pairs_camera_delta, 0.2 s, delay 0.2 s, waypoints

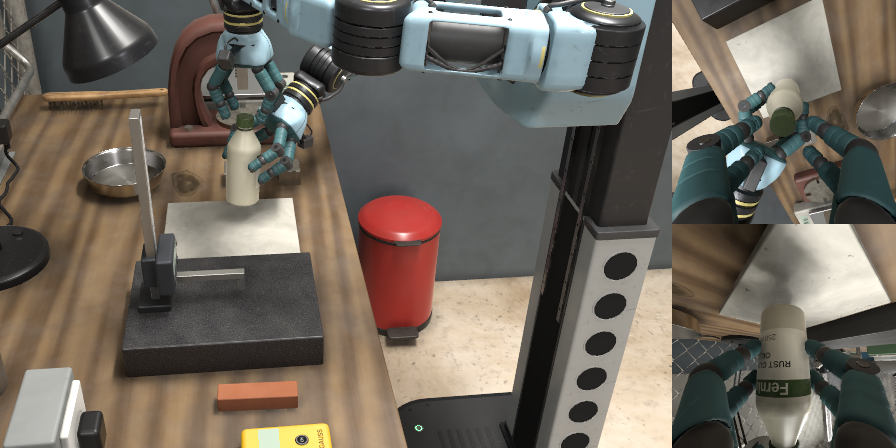R -148 -99 1315, -58 78 -23, 73 38 -57, 41, tips 19 -29 131, 19 28 130, -19 30 130, -19 -32 131. L -144 -187 1278, -2 85 53, -97 -15 21, 45, tips 18 30 131, 19 -30 131, -19 -30 131, -19 29 131. Camera 724, 2 -85 -53

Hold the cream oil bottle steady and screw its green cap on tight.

R: position x=-5 y=+34 z=-26 rotation rx=+4.6 ry=+2.3 rz=-3.3 grip=-14 thumb thumb_x=-1 thumb_y=+12 thumb_z=-3 index index_x=+1 index_y=-17 index_z=-5 middle middle_x=+1 middle_y=-19 middle_z=-5 ring ring_x=+1 ring_y=+20 ring_z=-5 | L: position x=-20 y=+24 z=-38 rotation rx=+0.7 ry=-31.0 rz=-19.4 grip=+1 thumb thumb_x=+0 thumb_y=+0 thumb_z=+0 middle middle_x=+0 middle_y=+0 middle_z=+0 ring ring_x=+0 ring_y=+0 ring_z=+0
